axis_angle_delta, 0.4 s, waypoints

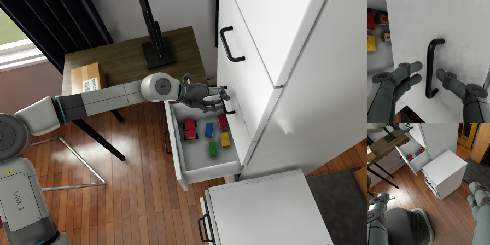R 472 -42 621, 13 73 -67, 92 -35 -20, 126, tips 0 -75 146, 12 74 147, -12 74 147. L 534 754 391, 77 14 -62, 61 11 79, 22, tips 0 20 146, 12 -18 147, -12 -19 146. Camera 487 357 1039, -11 44 -89, 99 1 -12

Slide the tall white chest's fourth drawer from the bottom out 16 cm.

right position: 0.0 0.0 0.0
left position: 0.4 0.2 -0.4; gripper: 0.6; thumb: 0.0 -0.9 0.0; index: 0.0 0.9 0.0; middle: 0.0 0.8 0.0
